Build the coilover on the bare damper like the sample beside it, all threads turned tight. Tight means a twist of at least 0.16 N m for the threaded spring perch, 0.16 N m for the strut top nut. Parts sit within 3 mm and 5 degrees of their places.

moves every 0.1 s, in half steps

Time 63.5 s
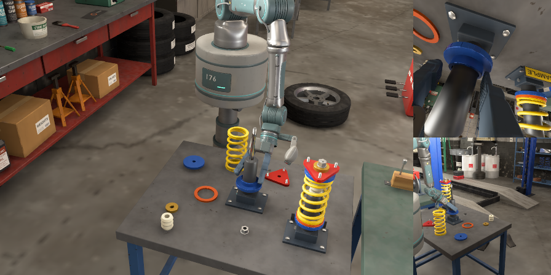C532 R550715529480573435596501472074e557576595

R511496518499430498500
R509496521500430498500
R506496522500426498500
R504496523498424498500
R499496522499426498500
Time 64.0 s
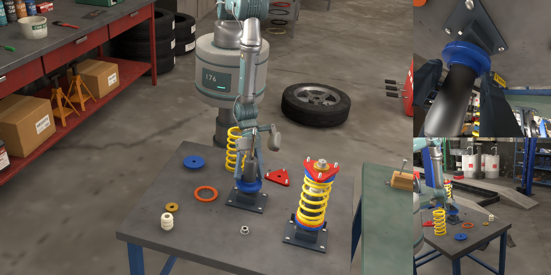C532 R553715535526573437593500538074e535574592

R494496519499432497500
R493496512500448500478
R492498501500474500500
R494498495
hold
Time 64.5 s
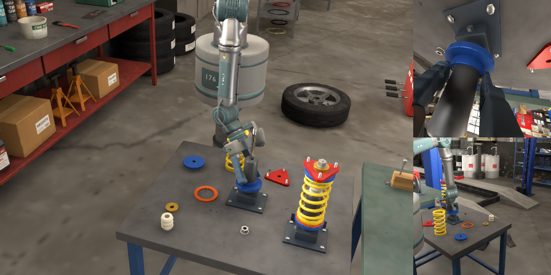C532 R551715537547573451573500569061e522576592

hold
hold
hold
R503498497500514500500
R503498491500532500500
R503498487498552499500
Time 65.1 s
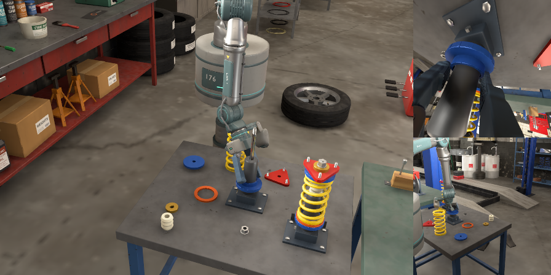C532 R551715536538573443583500556061e526575592

R501500481498568499500
R500500479500576500500
R496500479500578500500
R493500480500576500500
R490498483498572498500
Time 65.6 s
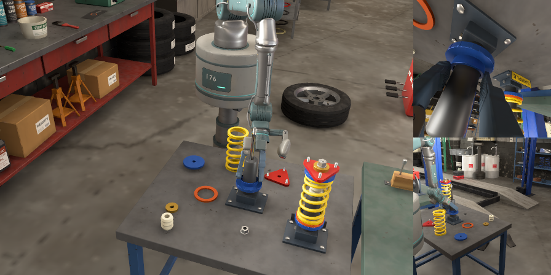C532 R550715530491573433599501487061e550575594

R487498485498568498500
R486498488498566498500
R484498488497566499500
R483498492496566500500
R481498493496566500500
